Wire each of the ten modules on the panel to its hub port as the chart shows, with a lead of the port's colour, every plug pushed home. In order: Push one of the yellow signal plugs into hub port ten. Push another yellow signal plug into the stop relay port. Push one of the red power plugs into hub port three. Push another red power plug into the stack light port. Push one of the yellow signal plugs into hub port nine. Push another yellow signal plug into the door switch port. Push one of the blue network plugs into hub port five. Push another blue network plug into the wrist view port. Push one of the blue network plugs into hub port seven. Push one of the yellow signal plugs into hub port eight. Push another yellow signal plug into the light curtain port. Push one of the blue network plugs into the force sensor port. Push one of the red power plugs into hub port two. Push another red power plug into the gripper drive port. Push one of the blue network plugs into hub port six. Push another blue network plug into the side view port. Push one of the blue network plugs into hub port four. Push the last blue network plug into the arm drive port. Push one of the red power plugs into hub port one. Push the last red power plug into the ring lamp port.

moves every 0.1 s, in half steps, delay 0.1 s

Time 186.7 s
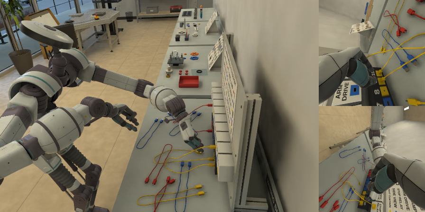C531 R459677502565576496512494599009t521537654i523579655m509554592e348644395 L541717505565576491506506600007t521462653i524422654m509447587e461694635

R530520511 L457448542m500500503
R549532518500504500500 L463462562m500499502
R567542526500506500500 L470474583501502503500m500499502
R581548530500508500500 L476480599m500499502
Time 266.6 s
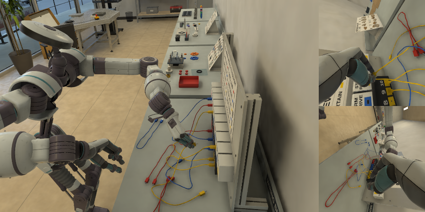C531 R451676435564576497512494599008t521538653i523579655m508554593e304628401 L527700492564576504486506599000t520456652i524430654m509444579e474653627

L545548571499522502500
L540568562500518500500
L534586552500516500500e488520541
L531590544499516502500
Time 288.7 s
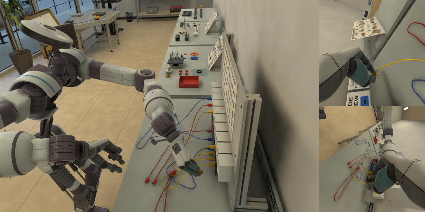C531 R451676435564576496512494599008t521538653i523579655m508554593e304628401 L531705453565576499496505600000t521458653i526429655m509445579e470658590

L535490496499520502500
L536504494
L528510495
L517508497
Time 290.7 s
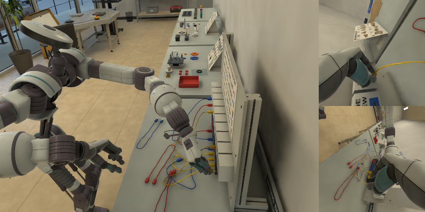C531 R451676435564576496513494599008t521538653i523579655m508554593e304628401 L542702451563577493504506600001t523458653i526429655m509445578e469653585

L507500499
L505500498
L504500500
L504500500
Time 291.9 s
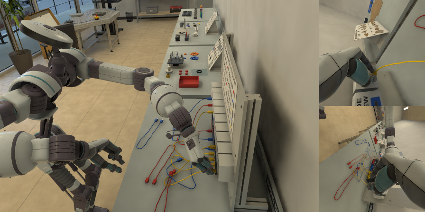C531 R451676435564576496513494599008t521538653i523579655m508554593e304628401 L545701450563577493504506600001t523458653i526429655m509445578e468654583

L518504499
L522506499
L525508498
L524508500t498479493
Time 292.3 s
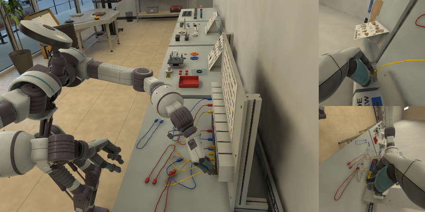C531 R450676435565576496513494599008t521538653i523579655m508554593e304628401 L546701450563577493504506600001t526458653i526430655m509445578e468654581

hold
L514508502
L510508502
L508508501
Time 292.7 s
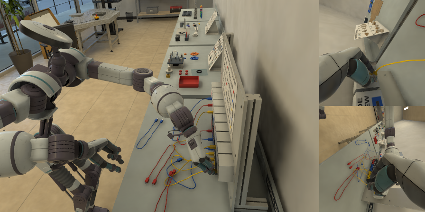C531 R450676435565576496513494599008t521538653i523579655m508554593e304628401 L546701450563577493504506600001t525458653i526429655m509445578e468654581

L506506501
L506504501
L506504501
hold
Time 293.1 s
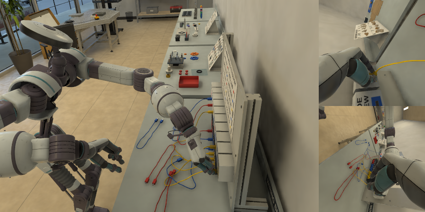C531 R451676435564576496513494599008t521538653i523579655m508554593e305628401 L546701450563577493504506600001t524458653i526429655m509445578e468654582

hold
L513504501t501479493
L517504501
L520504500
L524506500
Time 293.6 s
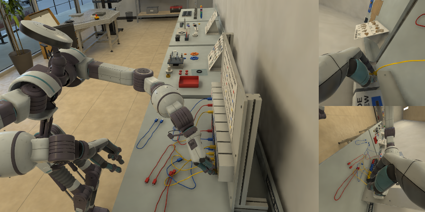C531 R450676435565576496513494599008t521538653i523579655m508554593e304628401 L546701450563577493504506600001t524458653i526429655m509445578e468654582

L525508498
L524508500
L524510500
hold
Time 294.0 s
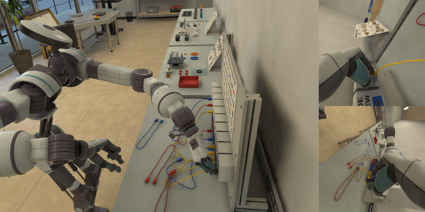C531 R450676436565576496513494599008t521538653i523579655m508554593e304628401 L547701450563577493504506600001t525459653i526430655m509445578e467654580

L514508502
L507508503
L505506502
L505504502e501494503
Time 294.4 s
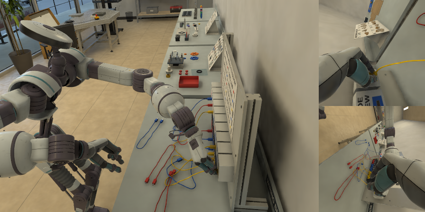C531 R450676435565576496513494599008t521538653i523579655m508554593e304628401 L547701450563577493504506600001t524459653i526430655m509445578e467654581

L505504502
hold
hold
hold
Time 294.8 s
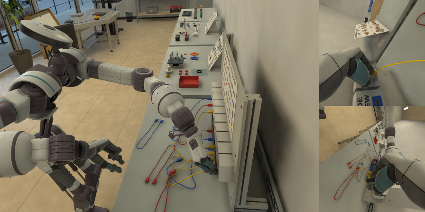C531 R451676435564576496513494599008t521538653i523579655m508554593e304628401 L547701450563577493504506600001t523459653i526430655m509445578e468653581

L502502501
hold
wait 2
L500500500
hold
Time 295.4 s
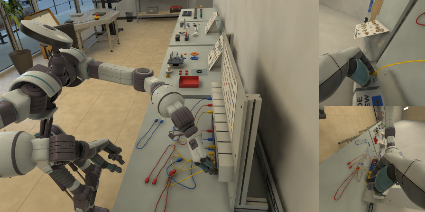C531 R451676435564576496513494599008t521538653i523579655m508554593e304628401 L547701450563577493504506600001t523459653i526430655m509445578e468653582

hold
hold
Lt502485495i502515494
Lt500496499i500504499
Lt500501500i500499500
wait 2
Lt500501500i500500499
Lt500503500i500497500
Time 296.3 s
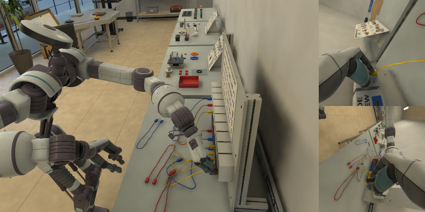C531 R451676435564576496513494599008t521538653i523579655m508554593e304628401 L547701450563577493504506600004t523461653i526427655m509445578e468653582

Lt500504500i499496500
hold
Lt499500500i499497500m500501506
Li499498500m500500507
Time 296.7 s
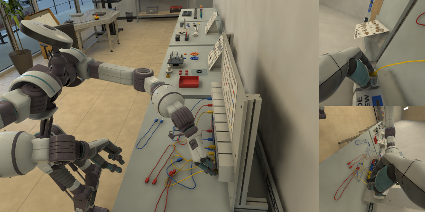C531 R451676435564576496513494599008t521538653i523579655m508554593e304628401 L547701450563577493504506600010t523464653i525424655m509445579e468653582

L500496500i499498500m500500507
L497490503i499499500m500500507
L483482508m500500503
L470478517500496500500m500500503
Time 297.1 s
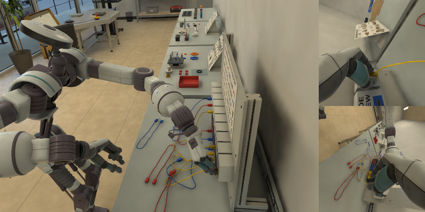C531 R451676435564576496513494599008t521538653i523579655m508554593e304628401 L546700450563577493504506600009t522463653i524421655m509445589e468653582

L459480534500492500500m499500503
L455486541500490500500
L474494530m500500502
L491498509
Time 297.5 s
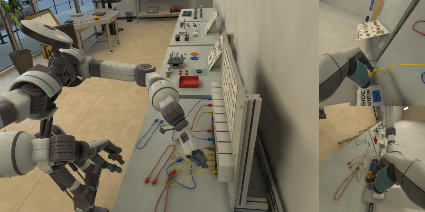C531 R451676435564576497512494599008t521538653i523579655m508554593e304628401 L538696457564577496499507600009t522463653i524421655m508446592e471651592

Lm500500501
hold
hold
hold
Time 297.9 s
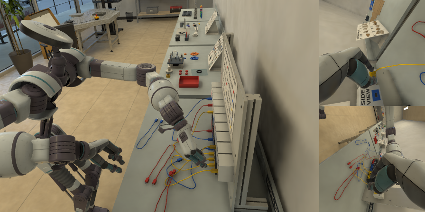C531 R451676435564576496513494599008t521538653i523579655m508554593e304628401 L537696457564577496498506600009t522463653i524421655m508446593e471651594

L500500504
hold
hold
hold
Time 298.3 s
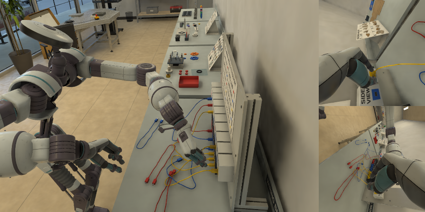C531 R451676435564576496513494599008t521538653i523579655m508554593e304628401 L537696458564577496498506600009t522463653i524421655m508446593e471651594

L476502535502490501500t500498500i500502500
L455504572502480501500t499495500i500505500e513500569
L451506594500474500500e513506583
L456508599500474500500t500495500i501505500e508510580
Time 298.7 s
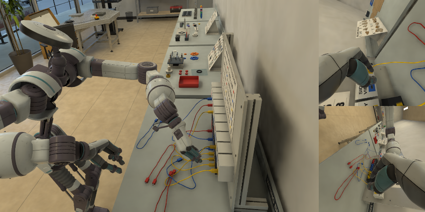C531 R451676435564576497512494599008t521538653i523579655m508554593e304628401 L531697467564577502489506599005t521460653i524424655m508446593e473651601

L459514598500474500500t500496500i500505500e504514574
L460516594502472501500t500496500i500505500e501514566
L462530590502474501500t500496500i501505500e499522561
L465538587503476499500t500495500i501505500e497526556
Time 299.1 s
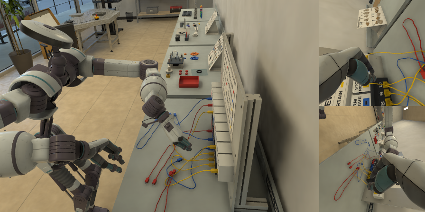C531 R451676435564576497512494599008t521538653i523579655m508554593e304628401 L522700489562577514470507595000t521455653i524430655m508446593e474655618

L469556580503478499500t500495500i501504500e494534548
L470570572502480501500t500495500i500503500e490540542
L474582563502482501500t501495498i501507498m500500499e487548534
L478584554502484501500t501488496i502513496m500500496e486550527
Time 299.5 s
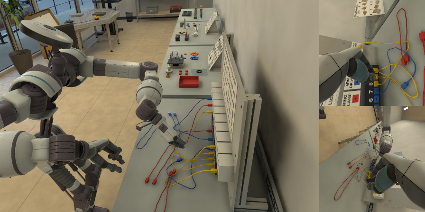C531 R451676435564576496512494599008t521538653i523579655m508554593e304628401 L516710504560577522458507591000t521451654i525433656m508446593e472662630

L481580542502486501500t501491498i501507498e487546518
L486562531503490499500t500492498i500504499m500500497
L492542518t500494498i500502499
L496526509502498501500t500496499i500502500m500500501
